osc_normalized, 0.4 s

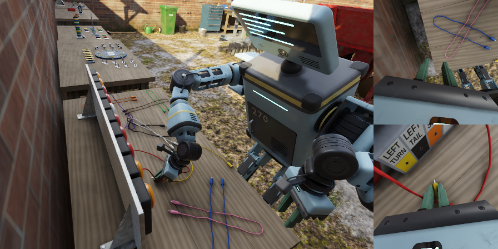R 576 -88 20, 47 -32 -83, -56 -83 1, 12. L 388 321 228, 8 -3 -100, -43 -90 -1, 32. Base. Camera 786 432 686, -44 -70 -57, -88 47 9

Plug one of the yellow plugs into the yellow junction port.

[0.119, -0.007, 0.102, 0.007, 0.024, 0.589, 1.00, 0.000, 0.000, 0.000, 0.000, 0.000, 0.000, 0.42, 0.000, 0.000, 0.000]
